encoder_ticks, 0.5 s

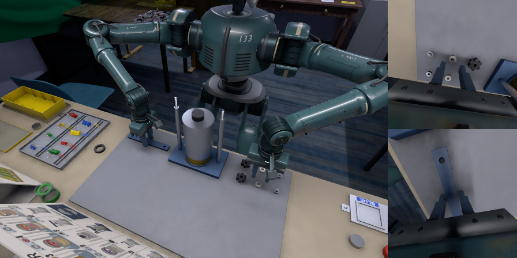R joints 103 50 -124 116 -93 64 -25, 395 -217 22, 0 1 -100, 100 0 0, 31. L joints 108 52 -123 114 -87 68 59, 409 233 58, 0 0 -100, 0 -100 0, 32. Torso joints 347. Base. Camera 859 208 672, -64 -30 -70, -41 91 -2
3217,2615,640,3371,987,2781,1760,31,3278,2636,645,3350,1057,2826,2716,32,347,0,0,2048

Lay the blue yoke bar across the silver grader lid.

3233,2620,650,3380,1003,2799,1757,0,3278,2637,644,3351,1057,2826,2716,32,347,0,0,2048
